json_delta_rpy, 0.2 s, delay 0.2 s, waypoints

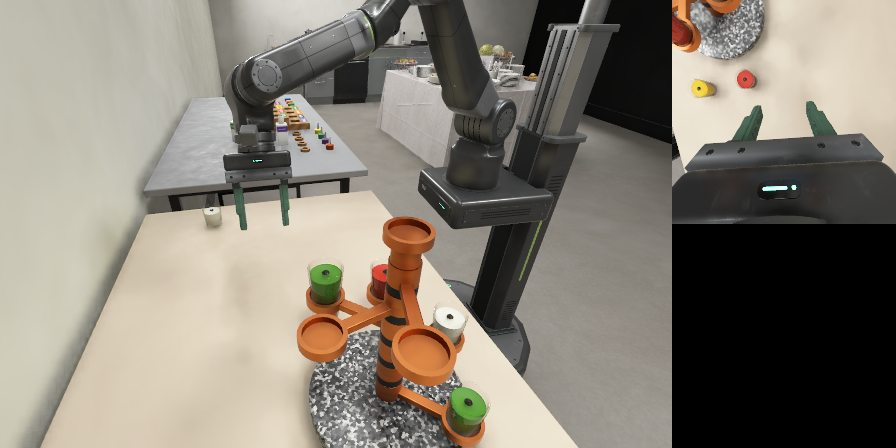R 656 301 193, -1 35 -94, 100 4 0, 63. Camera 628 842 502, -16 -84 -51, -98 18 0

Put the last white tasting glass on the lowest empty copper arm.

{"arm": {"position": {"x": 40.8, "y": -86.9, "z": -27.1}, "rotation": {"roll": 1.1, "pitch": -0.1, "yaw": -1.5}}}
